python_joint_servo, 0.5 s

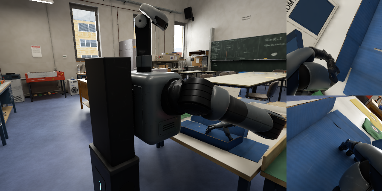R joints 55 39 -59 78 99 -62 -59, 591 -62 799, 0 1 -100, -8 100 1, 96, tips 17 -37 106, 32 130 106, 6 132 106, -20 130 104. L joints 64 44 -59 63 75 -72 2, 690 242 868, -34 17 -93, -83 42 38, 0, tips 35 -77 94, 30 -110 120, 6 -40 65, -13 -37 59. Torso joints 628. Base. Camera -327 -503 1292, 58 79 -22, 80 -59 -2
right.servo_j([0.965, 0.687, -1.035, 1.355, 1.736, -1.088, -1.032])
right.gripper.move(0.096)
right.move_thumb(0.017, -0.037, 0.106)
right.move_index(0.032, 0.130, 0.106)
right.move_middle(0.006, 0.132, 0.106)
right.move_ring(-0.020, 0.130, 0.104)
left.servo_j([1.110, 0.763, -1.021, 1.102, 1.307, -1.256, 0.039])
left.gripper.move(0.000)
left.move_thumb(0.035, -0.077, 0.094)
left.move_index(0.030, -0.110, 0.120)
left.move_middle(0.006, -0.040, 0.065)
left.move_ring(-0.013, -0.037, 0.059)
torso.move(0.628)
base.move(0.000, 0.000, 0.000)

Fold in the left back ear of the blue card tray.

right.servo_j([0.963, 0.672, -1.041, 1.330, 1.738, -1.090, -1.042])
right.move_thumb(0.017, -0.036, 0.106)
right.move_index(0.032, 0.129, 0.106)
right.move_middle(0.006, 0.128, 0.110)
right.move_ring(-0.021, 0.131, 0.104)
left.servo_j([1.070, 0.821, -1.009, 1.207, 1.300, -1.262, 0.079])
base.move(0.000, 0.000, 0.001)
